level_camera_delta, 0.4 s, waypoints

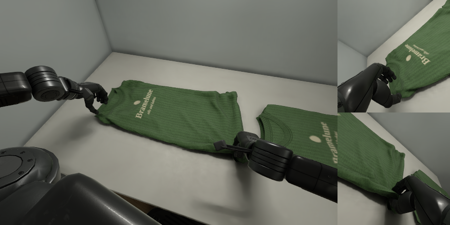R 227 532 235, 0 100 -1, 29 1 96, 2, tips 16 42 122, 21 59 125, 4 58 124, -12 55 122, -27 56 109. L -281 462 403, 0 100 -1, -30 -1 -95, 39, tips 15 -20 124, 21 -74 125, 4 -74 125, -13 -75 122, -28 -77 109. Base. Head 29 49. Camera 556, -2 78 62, 100 3 0

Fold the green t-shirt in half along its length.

R500500500500500500498t502518492i499487495m500495498r500499500 L482540490499499501501t500500500i500500500m500500500r500500500l500500500
